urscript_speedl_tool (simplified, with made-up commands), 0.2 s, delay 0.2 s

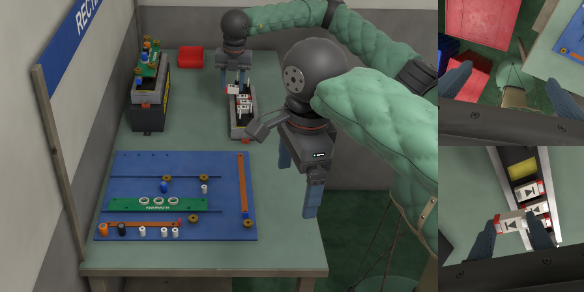R 56 754 1301, -1 100 0, 99 1 -11, 45. L 135 507 561, 0 100 0, -21 0 98, 110. Base. Camera 876, 1 61 79, 100 -2 0

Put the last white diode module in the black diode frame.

right: speedl(in_tool([0.067, 0.043, 0.082, -0.03, -0.05, -0.16]), a=5)
right: rq_move(174)
left: speedl(in_tool([0.000, -0.002, 0.000, 0.00, 0.00, 0.00]), a=5)
left: rq_move(0)
set_base([0.000, 0.000, 0.00])
